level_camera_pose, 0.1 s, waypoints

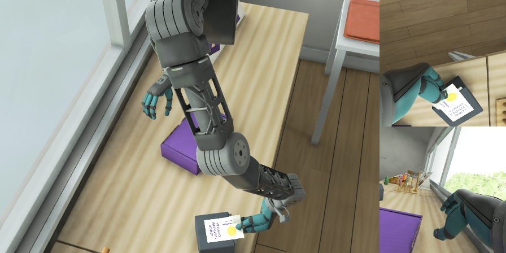R -140 1323 1108, -8 83 -55, -69 -44 -57, 50, tips 15 14 124, 21 79 126, 4 79 125, -13 80 122. L 125 1375 684, -91 41 -10, -40 -91 -4, 0, tips 15 -41 124, 20 -52 124, 4 -52 126, -13 -47 121. Base. Camera 1455, -2 78 62, 100 2 0
R465831527492583445431456443050t500500500i500500500m500500500r500500500 L531844421409541490460409496000t500500500i500500500m500500500r500500500 B500500500

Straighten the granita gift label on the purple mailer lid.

R465831527493583445431456442050 L531842421410541489459409495000t501489496i500505498m500504498
